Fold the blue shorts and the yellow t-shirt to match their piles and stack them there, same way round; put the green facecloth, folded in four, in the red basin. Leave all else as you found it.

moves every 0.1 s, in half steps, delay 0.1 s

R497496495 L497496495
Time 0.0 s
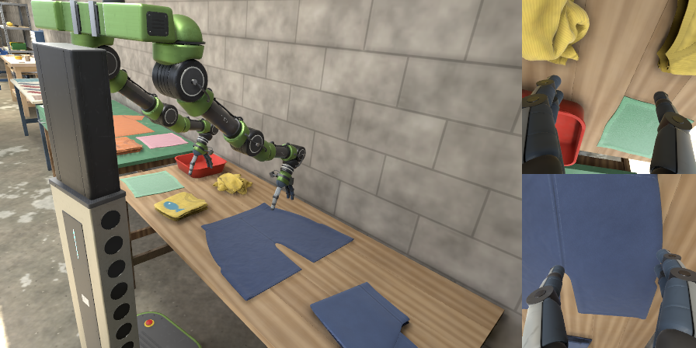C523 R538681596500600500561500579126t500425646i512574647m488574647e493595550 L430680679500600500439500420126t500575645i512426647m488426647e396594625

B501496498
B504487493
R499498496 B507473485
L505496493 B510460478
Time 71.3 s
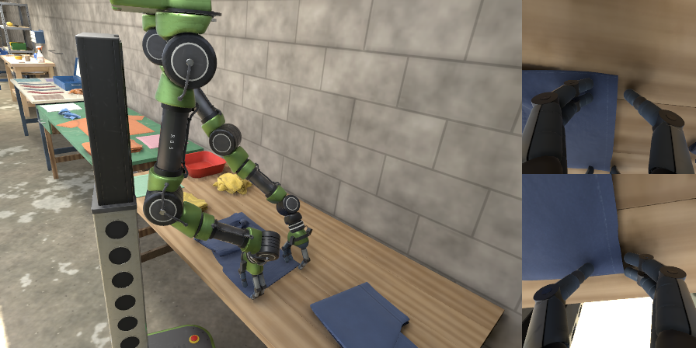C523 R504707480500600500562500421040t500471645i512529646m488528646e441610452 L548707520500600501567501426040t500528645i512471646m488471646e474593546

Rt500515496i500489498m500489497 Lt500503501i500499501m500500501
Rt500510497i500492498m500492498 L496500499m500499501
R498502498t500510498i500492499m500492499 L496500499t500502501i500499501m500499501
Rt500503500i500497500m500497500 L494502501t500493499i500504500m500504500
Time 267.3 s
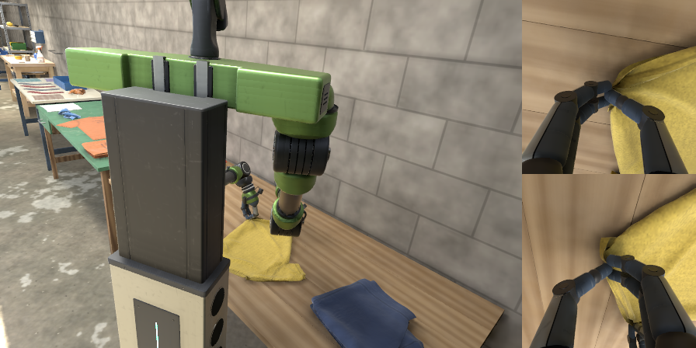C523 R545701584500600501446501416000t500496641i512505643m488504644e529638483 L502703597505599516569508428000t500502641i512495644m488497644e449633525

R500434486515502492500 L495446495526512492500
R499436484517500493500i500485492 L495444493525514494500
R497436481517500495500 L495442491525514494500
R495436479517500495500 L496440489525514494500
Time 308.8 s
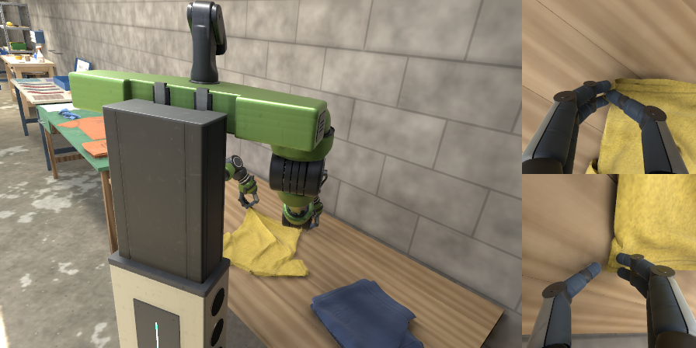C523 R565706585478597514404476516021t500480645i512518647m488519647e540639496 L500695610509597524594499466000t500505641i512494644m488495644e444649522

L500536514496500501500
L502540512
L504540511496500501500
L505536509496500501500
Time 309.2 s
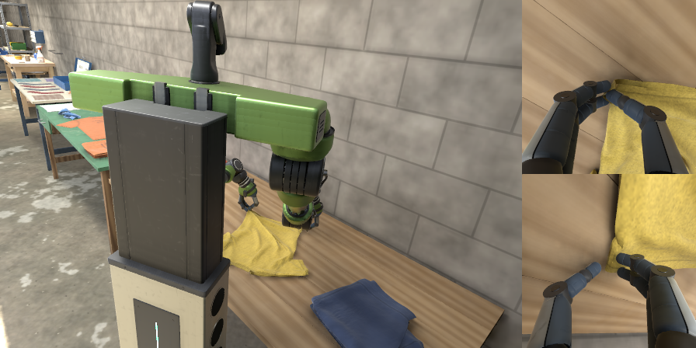C523 R565706585478597514404476516021t500480646i512519647m488519647e540639496 L500701612509597522594499466000t500505641i512494644m488495644e445646525

L503528505496500501500
L504516503
hold
Rt500498500
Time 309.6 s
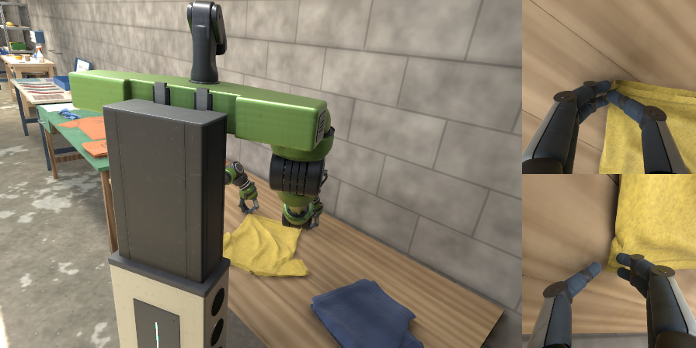C523 R565706585478597514404476516021t500480646i512519647m488519647e540639496 L500705613508598520594499466000t500505641i512494644m488495644e446644528

hold
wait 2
R497494495498502498500t500494500i500505500m500504500
R495490495497504495500t500492500m500505500
R493486495493508491500i500505500
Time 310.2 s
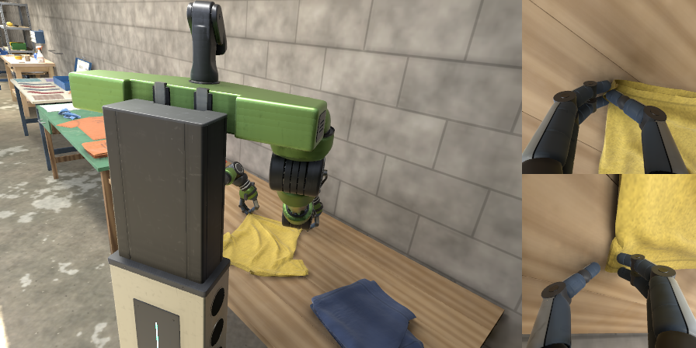C523 R565706585479597514404476517026t500477645i512520647m488520647e540639496 L500706613508598520594499467000t500505641i512494644m488495644e446644528

R491484495492512489500t500498500
R489486494490514486500t500501500i500501500
R487490494490516486500t500502500
R487498494490516486500t500502500
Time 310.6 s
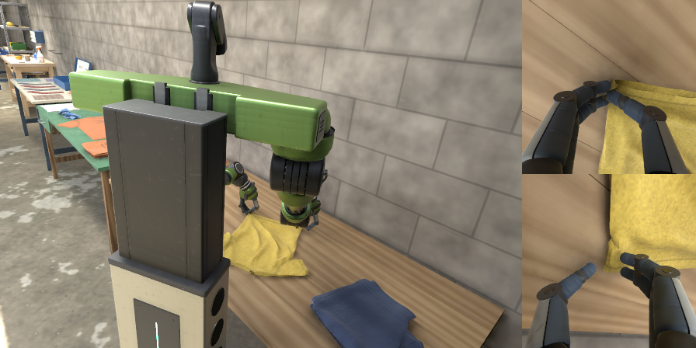C523 R564705585485598511404483523033t500473645i512524647m488524647e538638497 L500706613508598520594499467000t500505641i512494644m488495644e446644528

R485504494490518486500
R487510494492516489500
R489510494493512491500
hold
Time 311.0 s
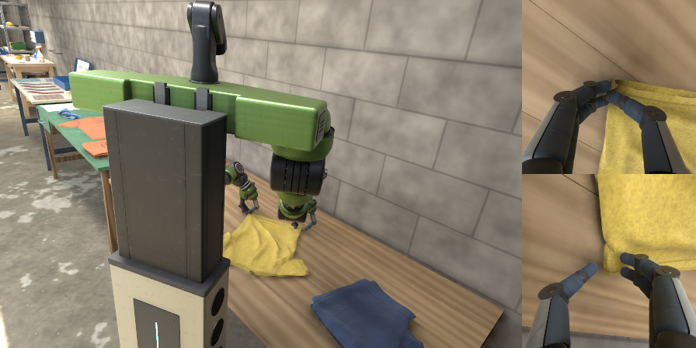C523 R562705584493599507406491532032t500475645i512524647m488524647e536635500 L500706613508598520594499466000t500505641i512494644m488495644e446644528

R497504495
hold
hold
hold
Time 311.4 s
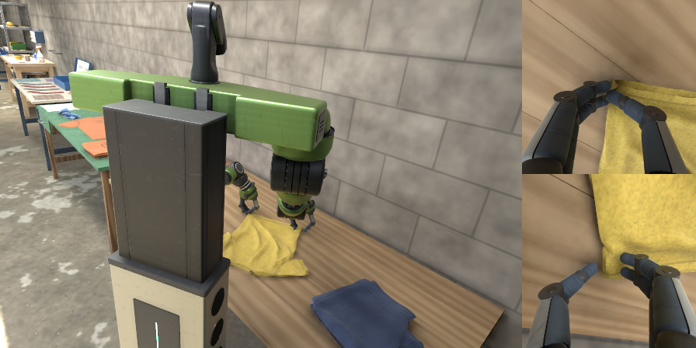C523 R561706584494600506406493534031t500475645i512524647m488524647e535633502 L500706613508598520594499466000t500505641i512494644m488495644e446644528

hold
R500500498
R500504498
R500506498
R498508498
R498508498
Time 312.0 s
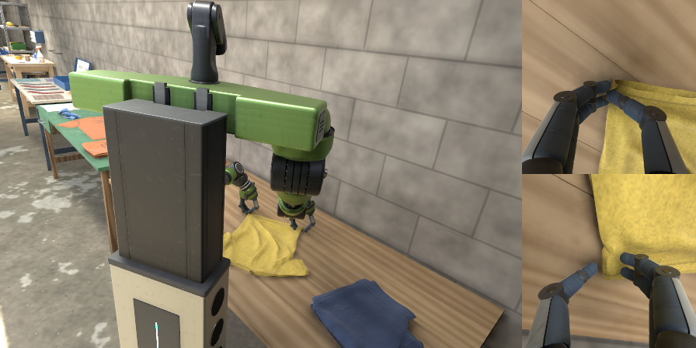C523 R561707584494600506406493534031t500475645i512524647m488524647e535633502 L500706613508598520594499467000t500505641i512494644m488495644e446644528

R498510498
hold
hold
R499508496
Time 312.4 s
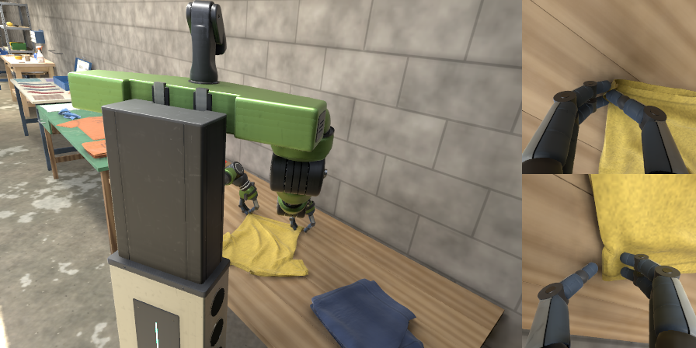C523 R561707584495600506406493534031t500475645i512524647m488524647e535632503 L500706613508598520594499466000t500505641i512494644m488495644e446644528

R499506496
hold
Rt500499501
Rt500503499i500497499m500497499
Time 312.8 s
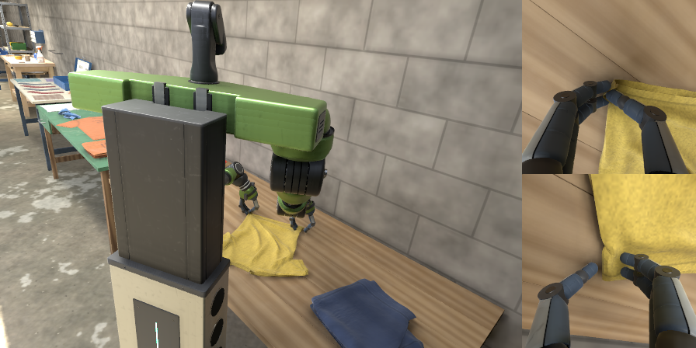C523 R561707584495600506406493534031t500475645i512524647m488524647e535632503 L500706613508598520594499466000t500505641i512494644m488495644e446644529

Rt500508498i500493498m500493498
Rt500516494i500487496m500487496
Rt500522491i500482494m500482494
R499504496t500514495i500488497m500488497
R499504496t500504500i500495500m500495500
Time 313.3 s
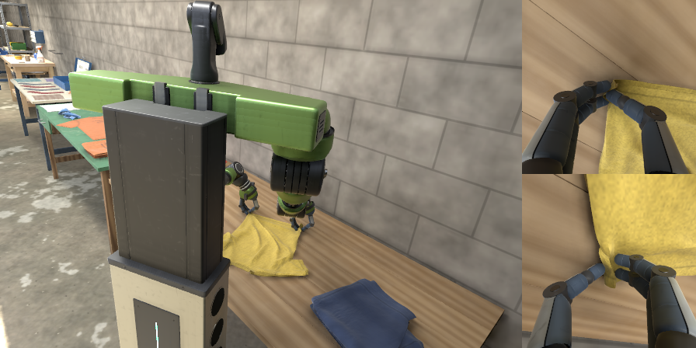C523 R561708584494600506406493534006t500490640i512513643m488512643e535632503 L500706614508598519594499467000t500505641i512494644m488495644e446644528

Rt500496504i500500502m500500502
R501506496t500495504i500501502m500501502
Rt500495503i500502502m500502502
Rt500496503m500503502
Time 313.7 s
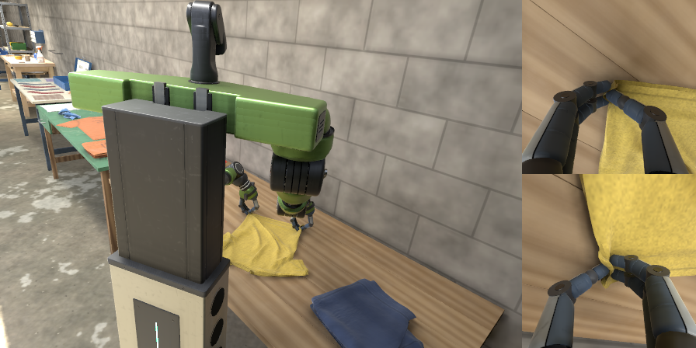C523 R561708584494600506406493534001t500491641i512509643m488509644e535632503 L500706613508598520594499467000t500505641i512494644m488495644e446644528

Rt500497502i500503503
Rt500497502i500504503m500504502
Rt500496502i500505503m500505502
Rt500493502i500508502m500508502
R499508494t500492502i500509502m500509502
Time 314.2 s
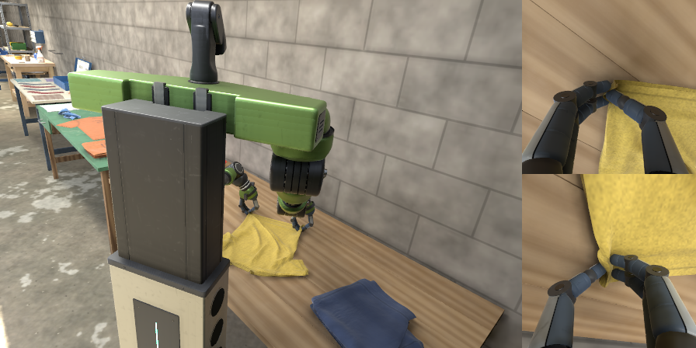C523 R561708584494600506406493534005t500488644i512510644m488511645e535632503 L500706613508598520594499466000t500505641i512494644m488495644e446644529

R499506494t500491502i500510503m500509502
Rt500491502i500509503m500508502
Rt500491502i500508503
Rt500491502i500508502m500505501
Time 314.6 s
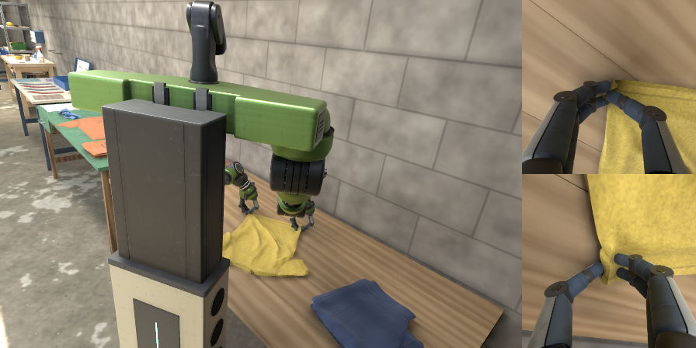C523 R561708584494600506406493534017t500483644i512516646m488518646e535632503 L500706613508598520594499467000t500505641i512494644m488495644e446644529

Rt500496501i500504501m500502500
Rt500502500i500498500m500497499
Rt500508498i500493499m500492498
R499506494t500514495i500488497m500487497
R499506494t500519491i500484494m500484494
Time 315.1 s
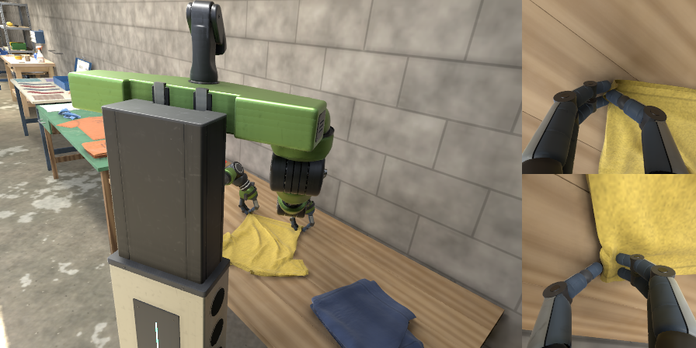C523 R561708584495600506406493534017t500483644i512517646m488518646e535632503 L500706613508598520594499467000t500505641i512494644m488495644e446644528

R501506494t500517492i500486495m500485495
Rt500507498i500493498m500493498
R501504494t500501501i500497500m500498500
R501506494t500498502i500499501m500500501
Rt500497502i500500501m500501501
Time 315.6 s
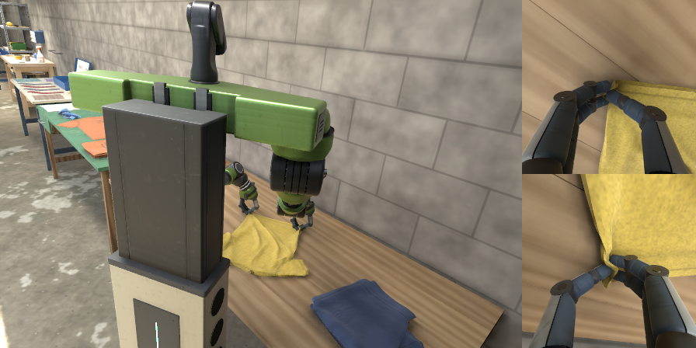C523 R561708584494600506406493534000t500495641i512509644m488509644e535632503 L500706613508598520594499466000t500505641i512494644m488495644e446644528

Rt500496503i500501502m500502502
Rt500496503i500502502
R501508494t500496502m500503501
Rt500496502i500503502m500503501
Rt500495502i500504502
R501508494m500503502
Rt500496502i500502502m500501502
R501506494t500501500i500501501m500499500
Rt500507497i500496499m500495498
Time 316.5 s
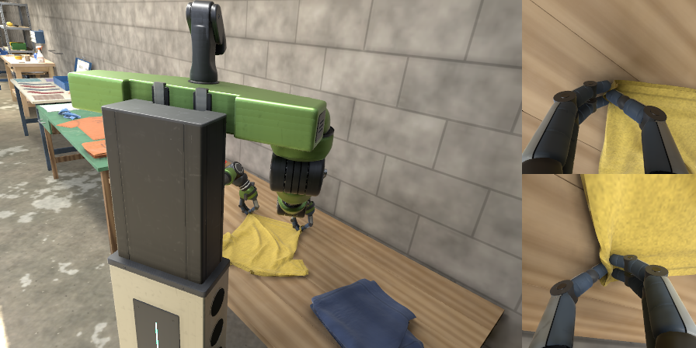C523 R561708584494600506406493534001t500491644i512509644m488510645e535632503 L500706613508598520594499467000t500505641i512494644m488495644e446644529

Rt500510496i500494498m500493497
Rt500510495i500493498m500492497
R501508494t500514493i500489496m500489495
Rt500517491i500486495m500486494
R501506494t500520488i500484493m500484492
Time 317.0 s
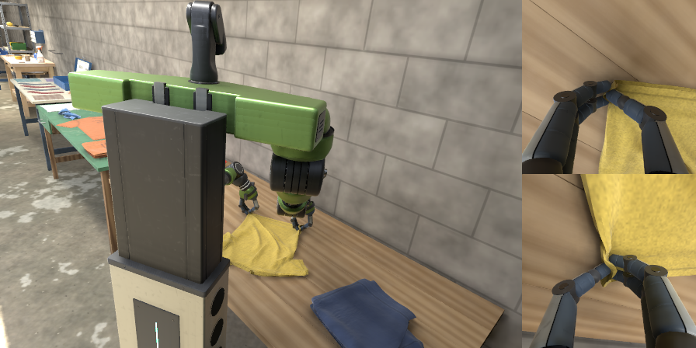C523 R561708584494600506406492534000t500495642i512508644m488508644e535632503 L500706613508598520594499467000t500505641i512494644m488495644e446644528

Ri500483492m500484492
Rm500484492
R501508494
hold
hold
R501506494t500520488
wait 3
R501500492503502496500 L501490496502500500500
R504490490505502495500 L503482494504502499500
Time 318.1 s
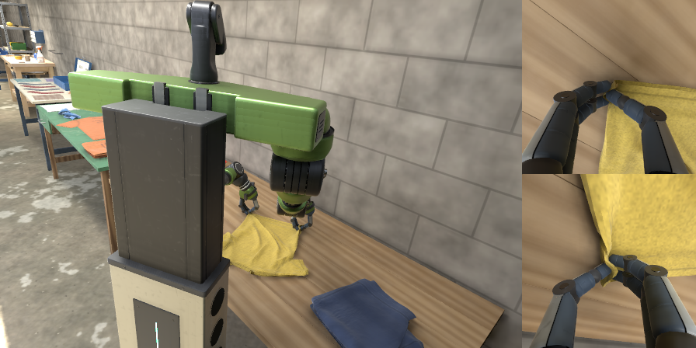C523 R561708584494600506406492534000t500495642i512508644m488507644e535632503 L500706613508598520594499467000t500505641i512494644m488495644e446644528

R504474486509500491500 L505468491509502497500
R505458483512500490500 L506456487512504498500
R506440477516500488500 L509442481517504497500
R506430473518500487500 L512430478519504495500
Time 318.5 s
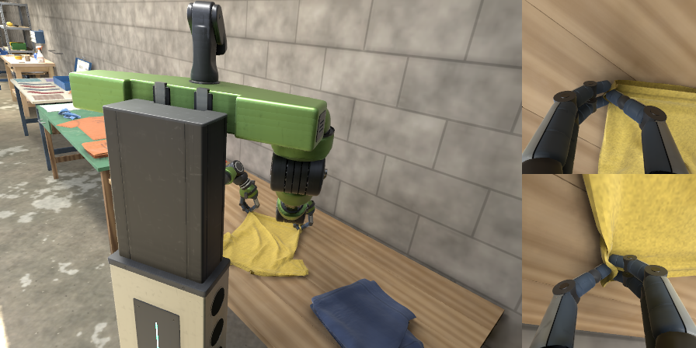C523 R562706583498600510406494534000t500495642i512508644m488507644e534637498 L501702613509597523594499466000t500505641i512494644m488495644e445646526

R509426469520500487500 L512428474519506495500
R509424469521498485500 L512426474519506495500
R509424467520498487500 L513426472519504495500
R508424465518498487500 L511428469519504495500
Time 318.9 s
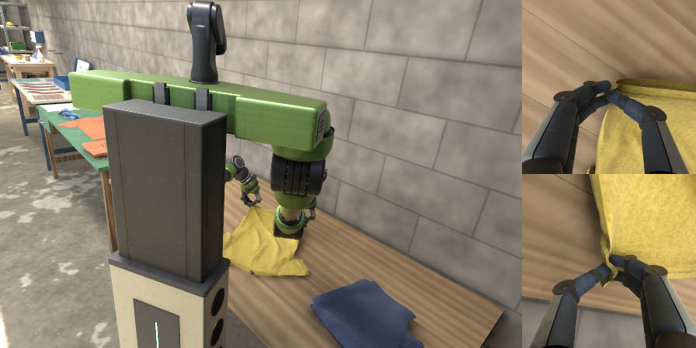C523 R563695580504598520406497534000t500495642i512508644m488507644e533646489 L503692610512594532593500463000t500505641i512494644m488495644e444650520

R508426463518498489500 L509426465519504495500
R506426458518498489500 L508428461519504495500
R506428458518498489500 L504428458519504495500
R505428456516498488500 L505430456519504495500
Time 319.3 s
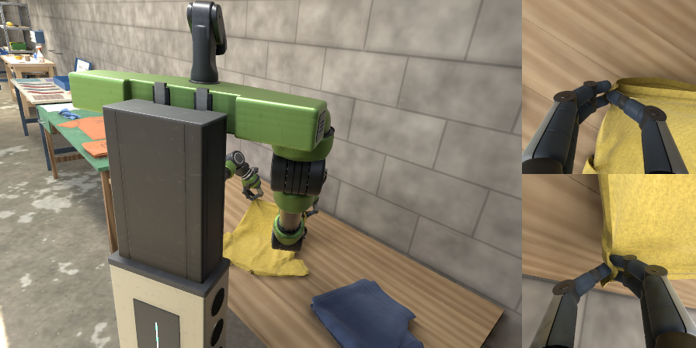C523 R564683575510595530405500532000t500495642i512508644m488507644e531652481 L505681605516590541592502461000t500505641i512494644m488495644e443654514

R505428454516498490500 L503432454517504495500
R503430452514498490500 L503432452517504497500
R503436454511498492500 L501438454515504496500
R503444458511498492500 L501444456513504496500
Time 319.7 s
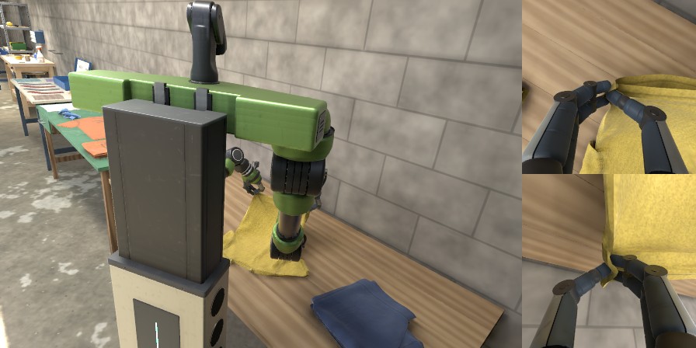C523 R565672569515591538405503531000t500496642i512508644m488506644e530656474 L506670599519585549591503459000t500505641i512494644m488495644e442657508

R501456466 L500458464509502497500
R502468472507498497500 L498468471506502499500
R501480482 L499480482
R502488490
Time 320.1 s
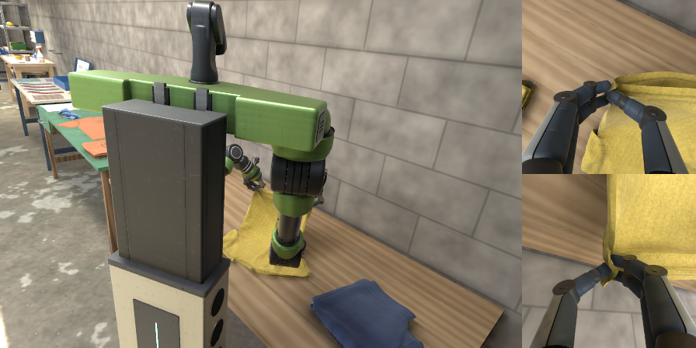C523 R566665563518589543405504530000t500496642i512508644m488506644e530658470 L506662593521582554591504458000t500505641i512494644m488495644e441659505

hold
hold
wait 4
R502506498 L504500499
R509512497498502500500 L510500498
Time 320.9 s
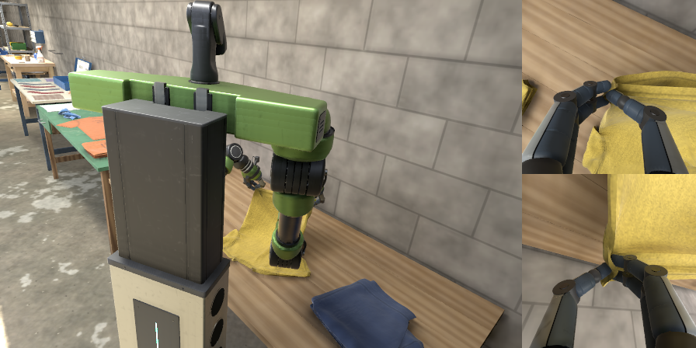C523 R566663562518588543405504530000t500496642i512508644m488506644e530658469 L506661592521582554591505458000t500505641i512494644m488495644e441659504

R514524498 L519502495
R521534497496504501500 L525504494502502500500
R526546500494506501500 L531508493
R532554501494506501500 L535512495500502502500
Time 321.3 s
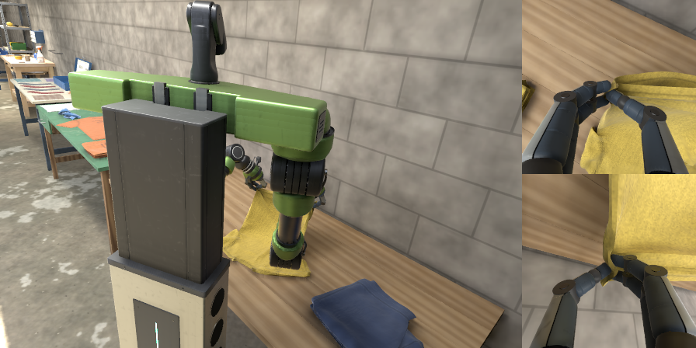C523 R568666562518589542405504531000t500496642i512508644m488506644e530659469 L508662592521581554591505458000t500505641i512494644m488495644e442658504

R534562503492508501500 L541516498500504502500
R536566506491510503500 L542522503497504504500
R533568507491510503500 L542526506497504504500
R531566509491512503500 L539528510497504504500
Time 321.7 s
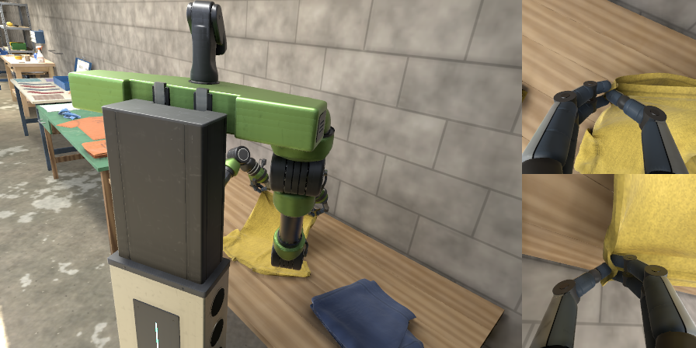C523 R573676563519591538406505534000t500496642i512508644m488506644e532658469 L514664592521582554590506456000t500505641i512495644m488495644e444658505

R527562510492512501500 L535532511497504504500
R524560512492512501500 L532532513497504504500
R520556513492512501500 L528534516495504503500
R518552513494512501500 L526536518495504503500
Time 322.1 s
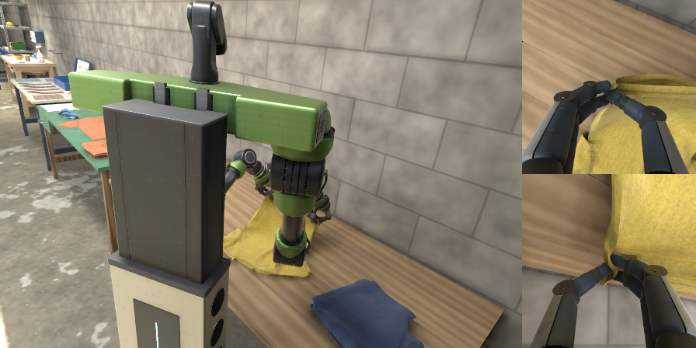C523 R577686564520593532409506540000t500496642i512508644m488506644e533657471 L520669594520583552589507454000t500505641i512495644m488495644e447656507

R514548516494512499500 L521540523493504505500
R509544520494512499500 L515546531493504505500
R504540527492512499500 L506552539491504505500
R497536530492512499500 L499556544491504507500
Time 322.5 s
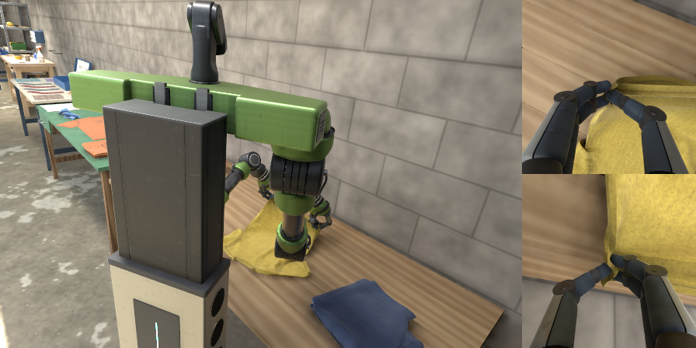C523 R580694567522594528411507546000t500496642i512508644m488506644e534655476 L524676597519585548588507452000t500505641i512495644m488495644e450653511

R493534531494512499500 L495558548491504507500
R489532529496512499500 L493558547491506507500
R487532528498510502500 L491558545489506506500
R486528526498508502500 L489560543489506506500
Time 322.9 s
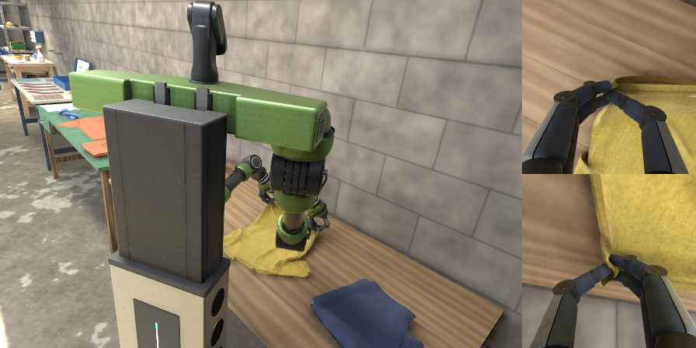C523 R580700572524595523414509551000t500496642i512508644m488506644e535650483 L524685604517588544586508450000t500505641i512495644m488495644e452649517

R486524522500506502500 L490560541489506506500
R487518520500506502500 L490560537491504507500
R489514517 L491558533491502507500
R492508513500504502500 L491554529491502505500
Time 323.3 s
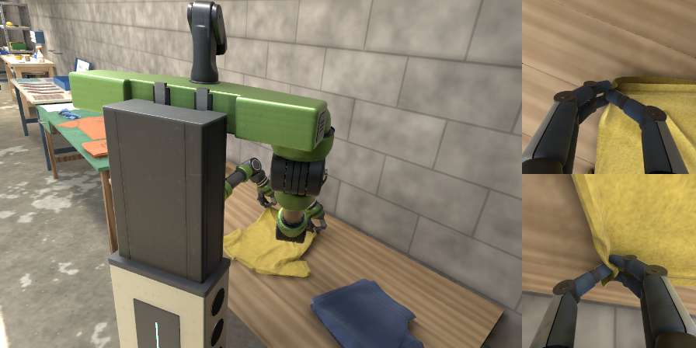C523 R578704575524595521416509554000t500496642i512508644m488506644e535646488 L522693610516591538584508447000t500505641i512495644m488495644e454644525

R495504509 L494546523
R495502505 L495538519494500501500
R495502503 L496530514496500501500
L496522510
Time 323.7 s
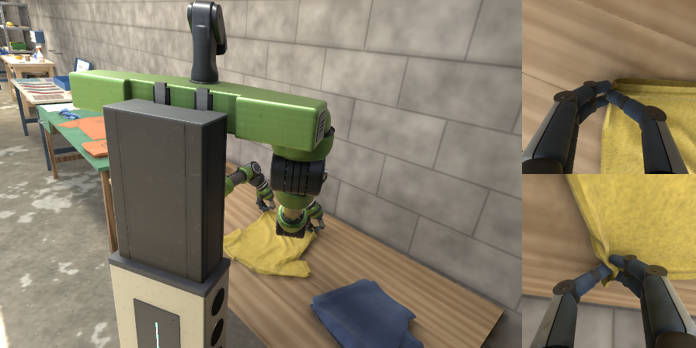C523 R577706578523595520417508555000t500496642i512508644m488506644e535644491 L521702615514593534584507446000t500505641i512495644m488495644e456637531

hold
L498504502
hold
hold
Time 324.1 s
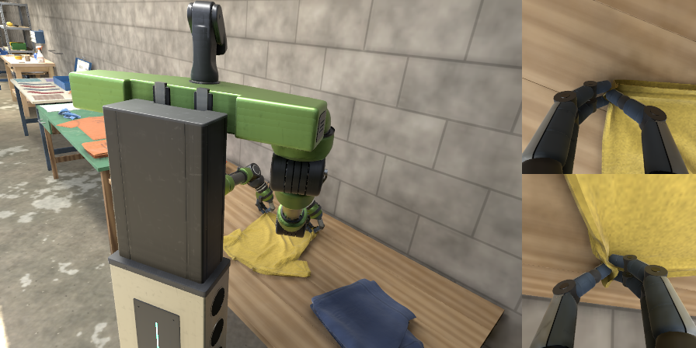C523 R576706578523595520417508556000t500496642i512508644m488506644e535644492 L521705617513594532584507446000t500505641i512495644m488495644e457634534

hold
R500498498502502500500t500519488
R502496498t500512493i500488496m500490496 L498498498498500502500t500488494i500510495m500511495
Rt500497500i500501500m500503500 Lt500504501i500497500m500497500
R503494496502500502500t500489503i500507502m500508502 L496496499498500502500t500511504i500491502m500491502
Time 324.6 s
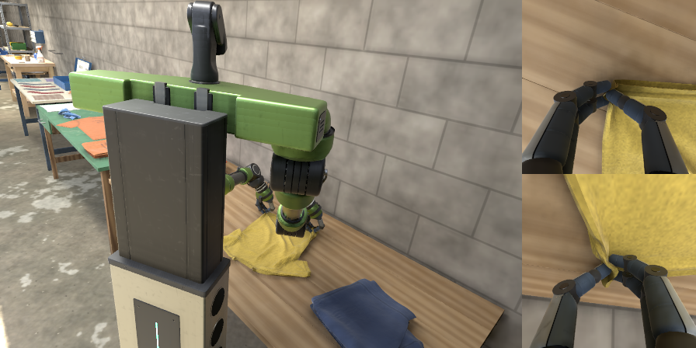C523 R576706578523595521418508556000t500495642i512508644m488506644e535644492 L521706617513594532584507446000t500505641i512494644m488494645e457634534

R503494496501500504500t500480503i500515502m500517502 L496494499498500502500t500520504i500483502m500482502
R505492495t500487503i500509502m500510502 L494492499498500502500t500513504i500490502m500489502
R505492495501500504500t500487501i500512501m500512501 L494490497t500513502i500487501m500487501
R505488495501500504500i500507501 L492490497t500506500i500493500m500493500
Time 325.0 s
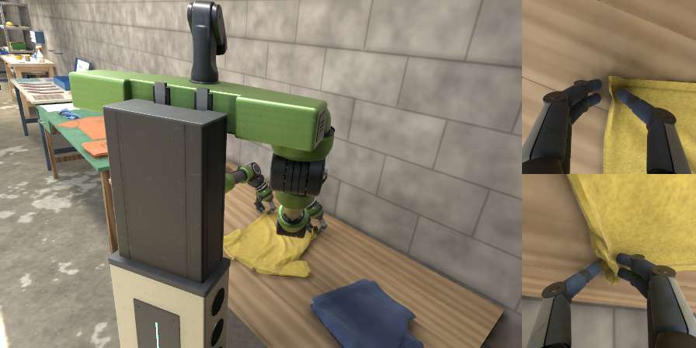C523 R577705578522595521418506556021t500480645i512519646m488519646e535644491 L521705617512594531584507446021t500520645i512482646m488482647e458632535

R505484493503498505500t500496500i500505500m500505500 L492484497498498500500m500495500
R505476493503496507500 L492476497
R507466491503492507500 L490464496
R507456491501488506500 L488456496500496500500
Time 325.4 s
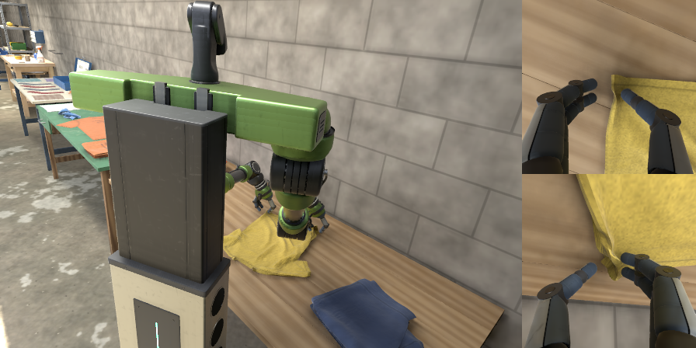C523 R578703578519596523417503555033t500474645i512525646m488525646e536645490 L520703617512595530584506446034t500526645i512475646m488475647e457633535

R510450489501484504500 L488450496
R510446487500482502500 L487446494500494498500
R511446483500482502500 L483444493498494498500
R509446479500480500500 L479446491498494498500
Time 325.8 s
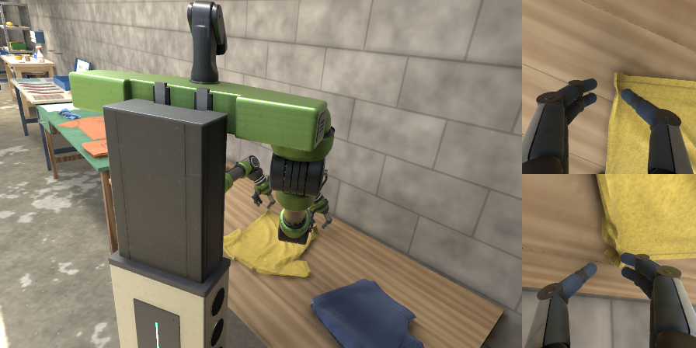C523 R579696576514596524413501548034t500474645i512525646m488525646e537647487 L518696617512595530585506448034t500526645i512475646m488475647e456636533

R508446473500478500500 L474446488500494498500
R508446465498474498500 L470444485501492496500
R508444459499472496500 L463444480501490496500
R507444455497470495500 L459442479501490496500
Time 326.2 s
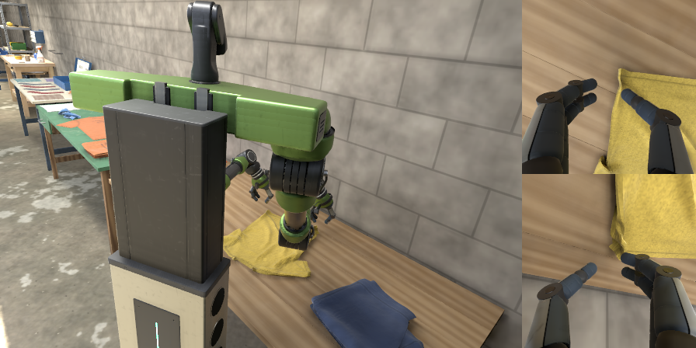C523 R580688573512596526408501539034t500474645i512525646m488525646e537650483 L515689616512595530587505451034t500526645i512475646m488475647e453640530

R507448457497472493500 L461448478501492496500
R506456462497476495500 L466456483500494498500
R504470474499484496500 L478472486500496498500
R502484484
